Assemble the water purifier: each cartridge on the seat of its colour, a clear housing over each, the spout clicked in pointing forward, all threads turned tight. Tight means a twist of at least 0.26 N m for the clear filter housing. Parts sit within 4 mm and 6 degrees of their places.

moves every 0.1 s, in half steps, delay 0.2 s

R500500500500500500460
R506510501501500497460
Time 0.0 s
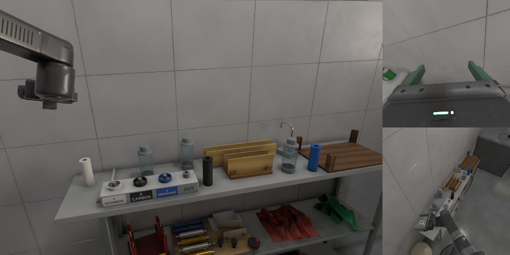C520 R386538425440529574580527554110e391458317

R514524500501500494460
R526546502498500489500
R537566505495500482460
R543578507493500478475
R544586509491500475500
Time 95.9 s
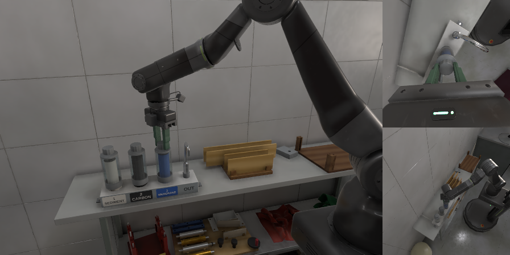C520 R472583429500600500563500422034e540480384

R503500498498608501500
R503500498501608502500
R503500498501610502500
R503500498501610502500
R503500498501610502500
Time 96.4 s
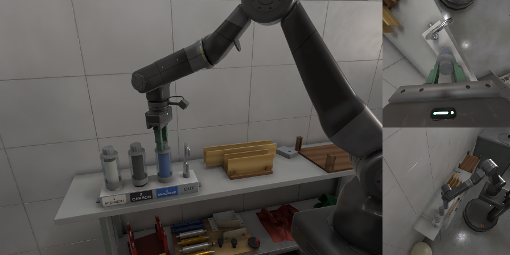C520 R472584429500600500455500411034e540480384

R503500498501608502500
R503500498501608502500
R503500498500610500500
R503500498500610500500
R503500498500610500500
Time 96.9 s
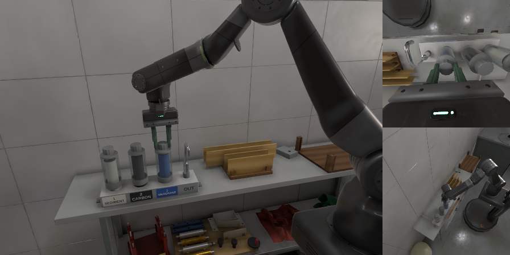C520 R472584429500600500400500494034e540481384

R503500498500610500500
R503500498500608500500
R503500498500608500500
R503500498500610500500
R503500498500610500500
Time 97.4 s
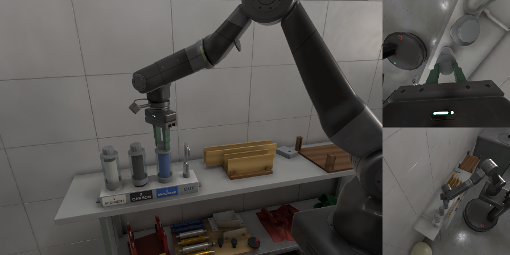C520 R472584429500600500437500577034e540480384

R503500498500592500500
R503500498500548500500
R503498498500514500500
hold
hold
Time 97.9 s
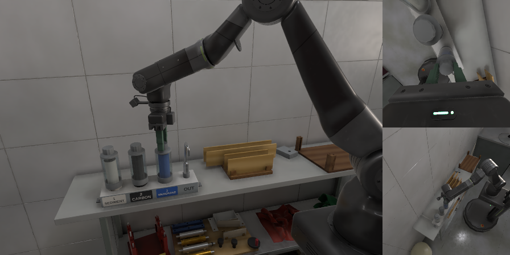C520 R472584429500600500516500599034e540480384

R503498498500498500513
hold
hold
hold
R502498499
hold
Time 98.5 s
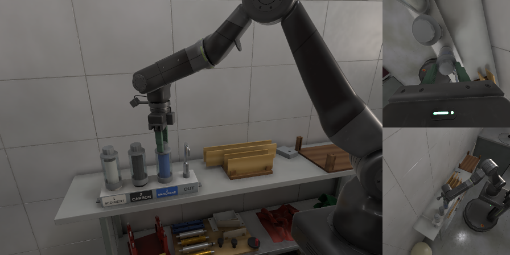C520 R472584429500600500516500599047e540480384

R502498499500484500500
R502498499500446500500
R502498499500414500500
R502500499500404500500
R502498499500402500500
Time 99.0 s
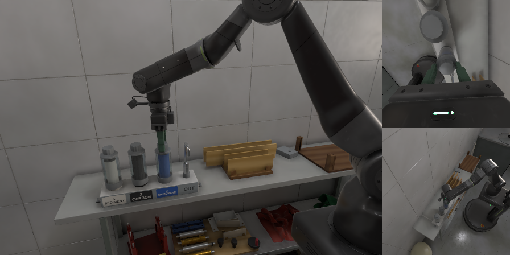C520 R472584429500600500488500599047e540480384

R502498499501402502500
R502498499501402502500
R503498501500402500500
R503498501500402500500
R502498499500402500500
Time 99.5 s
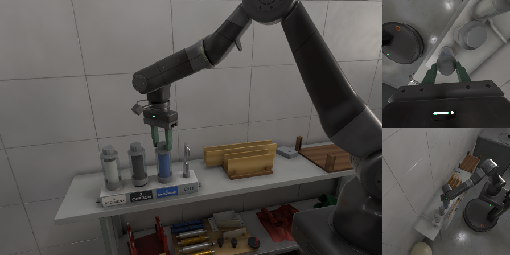C520 R472584429500600500413500549047e540480384

R503498498500400500500
R503500498500400500500
R502498499500402500500
R502498499500402500500
R502498499500402500500
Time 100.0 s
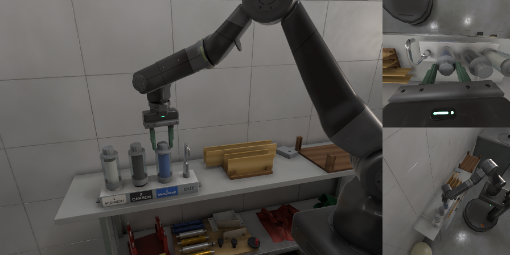C520 R472584429500600500414500450047e540480384

R503498501500402500500
R503498501501418502500
R502498499501456502500
hold
hold
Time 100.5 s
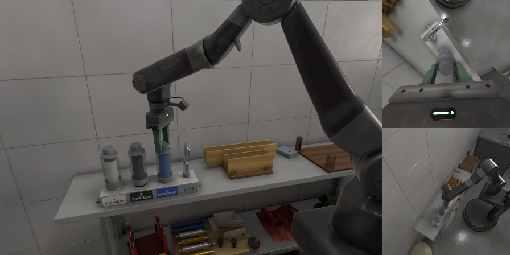C520 R472584429499600500471500404047e540480384

R502500499500500500460
R503500501500500500460
R503498501500500500460
hold
R503498498500500500464
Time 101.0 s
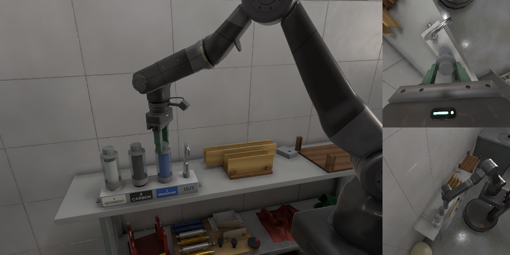C520 R472584429500600500473500404036e540480384

hold
R503498498500518500500
R503498498500560500500
R503498498500592500500
R503498498500604500500
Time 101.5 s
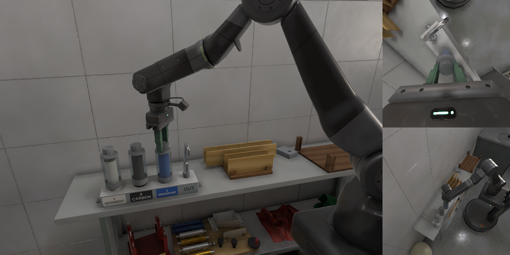C520 R472584429500600500453500412034e540480384

R503498498500606500500
R503498498500606500500
R503498498500606500500
R503498498500606500500
R503498498500606500500
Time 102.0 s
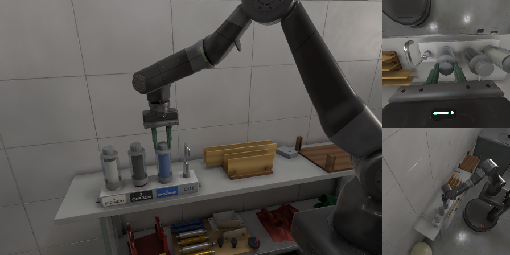C520 R472584429500600500400500492034e540480384

R503498498500606500500
R503498498498606501500
R503498498498606501500
R503498498498608501500
R503498498498612501500
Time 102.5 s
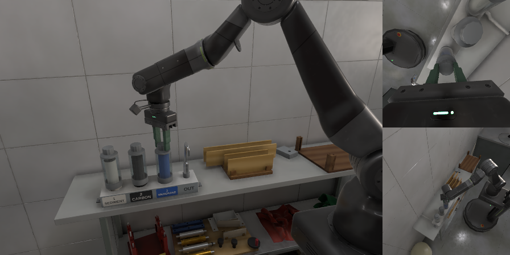C520 R472584429500600500433500574034e540480384

R504498499500598500500
R506498498500558500500
hold
hold
R503498498499512498523
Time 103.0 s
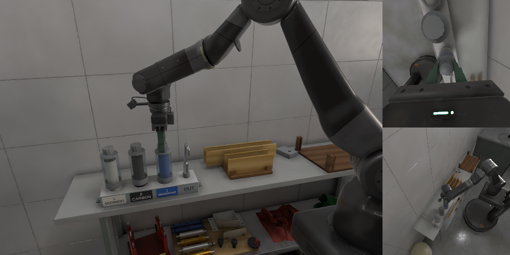C520 R471584429499600500494500600034e540480384

hold
hold
hold
hold
hold
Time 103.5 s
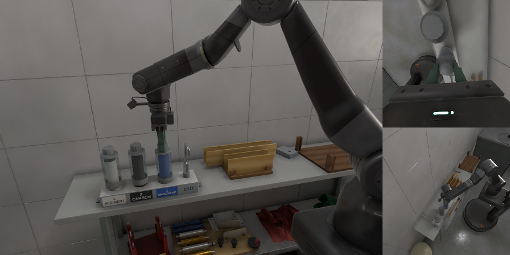C520 R472584429500600500495500600038e540481384

hold
R502484499
R501466497500500500500
R482458495501490502500
R460462490501480502500
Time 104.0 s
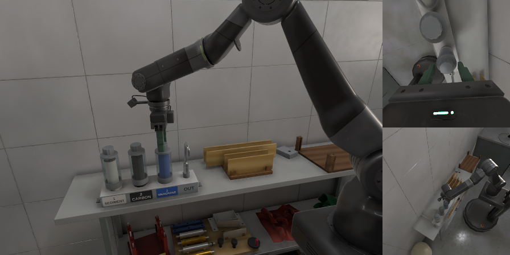C520 R472581429500600500499500600057e541480384

R445474486500472500500
R437482484500468500500
R438490486500470500500
R442498485500472500500
R460512490500480500500
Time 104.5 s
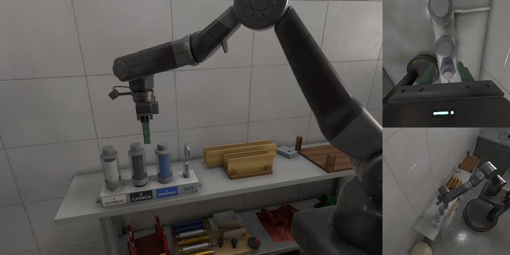C520 R458575426500600500477500597057e536483383

R481524493500488500500
R495518496499460503500
R499508498499420503500
R503500501500398500500
R503502501500392500500
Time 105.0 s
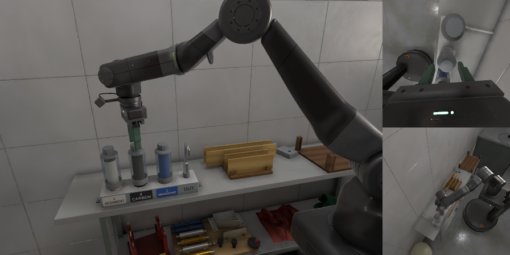C520 R450578424500600500446500584057e528490383

R503502498500390500500
R503500498501392502500
R502500499501392502500
R502500499500392500500
R502500499500392500500
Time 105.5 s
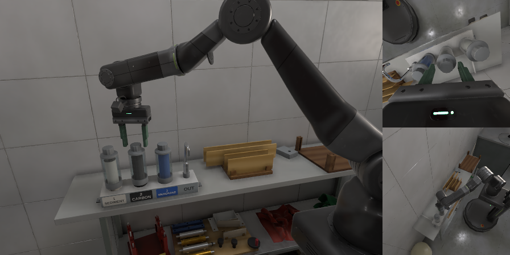C520 R450579424500600500400499497057e528490383

R502500499500392500500
R503502501500390500500
R502502499500390500500
R502500499501392502500
R503500498501392502500
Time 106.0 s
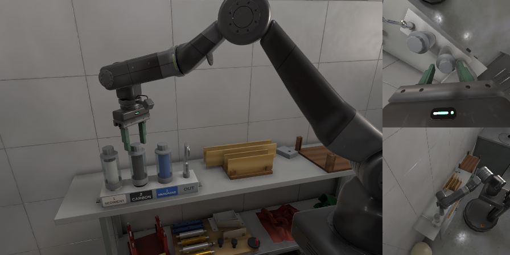C520 R450580424500600499452500412057e528490383

R504500499500392500500
R502502499500392500500
R502502499501392502500
R502500499501392502500
R502500499502392499500
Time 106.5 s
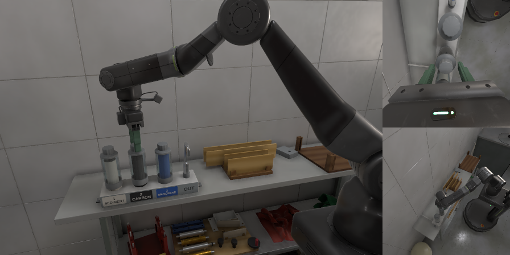C520 R450581424500600499560500420057e528490383

R502502499502392499500
R502502499500390500500
R504500499500390500500
R503500501500392500500
R502500499501392502500
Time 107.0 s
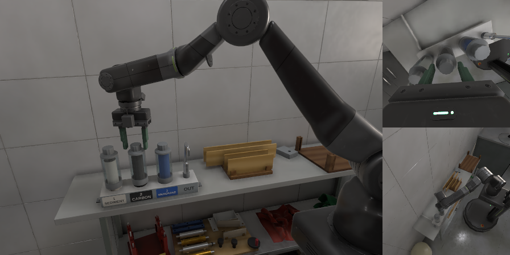C520 R450582424500600500600500501057e527491383

R502502499499392503500
R503500498500394500500
R502500499500428500500
hold
R503498501500496500500
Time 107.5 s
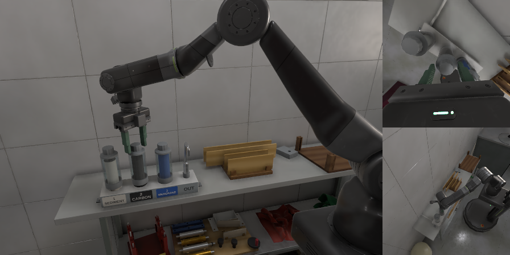C520 R450582424500600500550500586057e527491383

hold
R503498498500500500470
hold
hold
hold
hold
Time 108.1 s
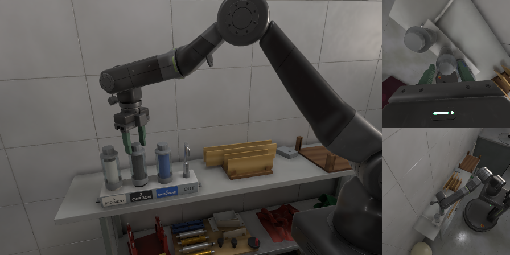C520 R450582424500600500549500587057e527491383

hold
R502498499500504500500
R502498499500538500500
R502500499500582500500
R502500499500604500500
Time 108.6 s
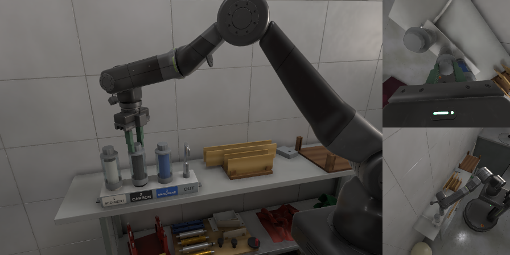C520 R450582424500600500553500585034e527491383

R502500499500608500500
R502500499500608500500
R502500499500610500500
R502500499500610500500
R503500501500608500500
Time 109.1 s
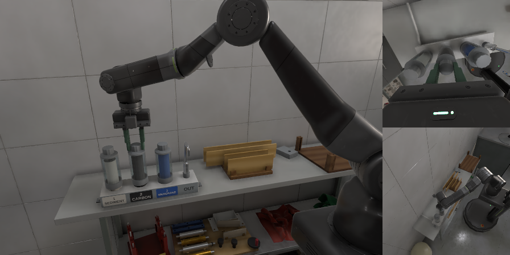C520 R450582424500600500600500492034e527491383

R503500501500608500500
R504500499500610500500
R504500499500610500500
R504500499500610500500
R503500498500610500500
